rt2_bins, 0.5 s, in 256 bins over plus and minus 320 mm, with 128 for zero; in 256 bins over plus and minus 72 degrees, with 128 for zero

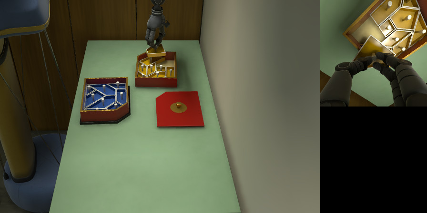R 700 29 927, -5 -2 -100, -84 -54 5, 3, tips 0 -14 177, 15 15 179, -15 8 177. Base. Camera 291 -1763 1955, 19 76 -62, 97 -23 2

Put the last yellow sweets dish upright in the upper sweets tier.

0 146 112 128 126 128 109 255 128 128 128 128 128 128 128 128 128 128 128 128
